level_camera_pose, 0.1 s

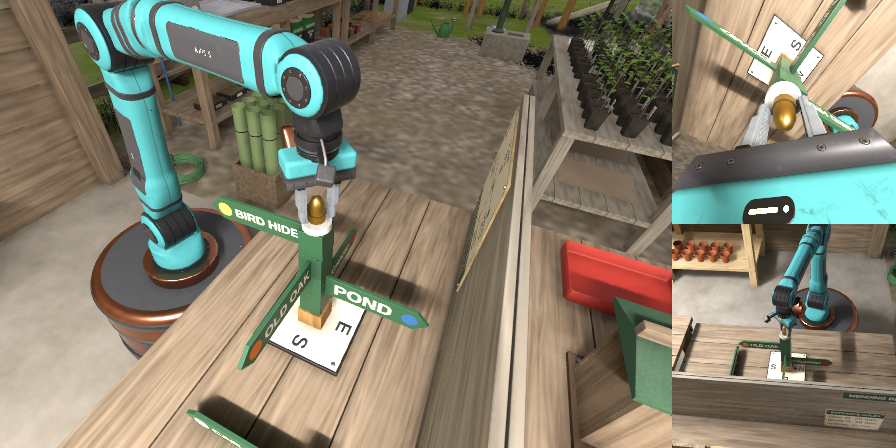R -14 377 441, 0 100 0, -93 0 -37, 40. Camera 712, 3 68 74, 100 -5 0
R497594360500600500407500463040

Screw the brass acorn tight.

R496594360500600500407500463022
